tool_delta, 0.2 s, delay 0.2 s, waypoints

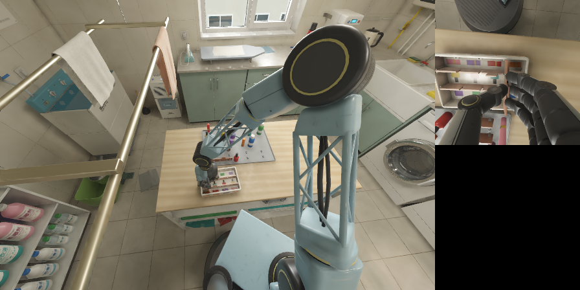R -55 790 337, 0 100 0, -99 0 -14, 0, tips 0 -11 175, 30 5 176, 0 12 179, -30 5 176. Base. Head 31 53. Camera 874, 0 80 60, 100 0 0

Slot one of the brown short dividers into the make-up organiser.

R499490506480500500500t500508497i500500500m500490496r500501500 B500500500 E499500
